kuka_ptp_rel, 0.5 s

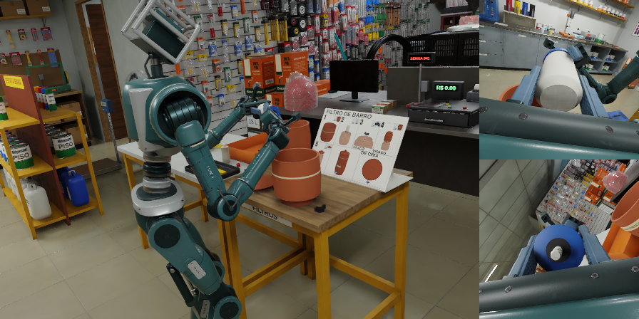R joints 11 8 -15 116 -87 48 -7, 437 12 344, 32 91 28, 67 -1 -75, 57. L joints 24 17 -7 107 -75 78 -51, 431 54 340, 0 -100 1, -100 0 1, 53. Torso joints 456. Base. Camera -140 -1348 643, 28 91 -31, 94 -33 -11

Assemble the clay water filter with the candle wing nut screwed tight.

R: PTP_REL {A1 0.02, A2 -0.05, A3 -0.23, A4 0.16, A5 -0.36, A6 -0.13, A7 0.21}
R: GRIP(46.6)
L: PTP_REL {A1 -0.16, A2 0.11, A3 0.23, A4 0.15, A5 0.21, A6 0.08, A7 -0.05}
L: GRIP(43.1)
SET_base({forward 12.0, left -12.3, turn_left -14.12})
